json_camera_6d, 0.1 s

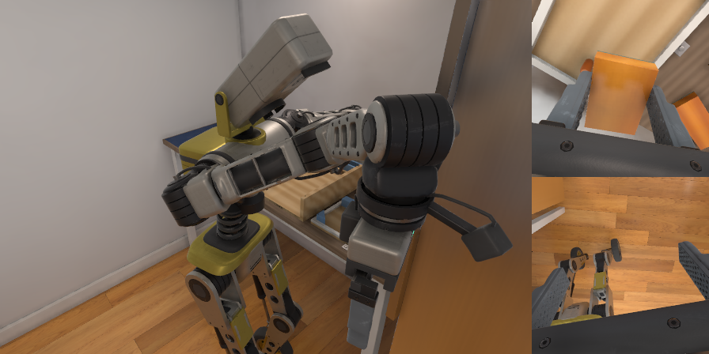R 129 140 390, 4 87 50, -53 44 -73, 110. L 404 81 1042, 4 86 51, 43 -47 77, 55. Base. Camera 748, -4 -86 -50
{"right": {"position": [0.129, 0.140, 0.390], "rotation": [0.850, 0.237, -0.470, -0.525, 0.442, -0.727], "gripper": 0.110}, "left": {"position": [0.404, 0.081, 1.042], "rotation": [-0.901, -0.192, 0.390, 0.433, -0.471, 0.769], "gripper": 0.055}, "base": [0.000, 0.000, 0.000]}

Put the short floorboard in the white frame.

{"right": {"position": [0.129, 0.140, 0.390], "rotation": [0.850, 0.237, -0.470, -0.525, 0.442, -0.727], "gripper": 0.110}, "left": {"position": [0.391, 0.120, 1.006], "rotation": [-0.791, -0.288, 0.540, 0.611, -0.414, 0.674], "gripper": 0.045}, "base": [0.000, 0.000, 0.000]}
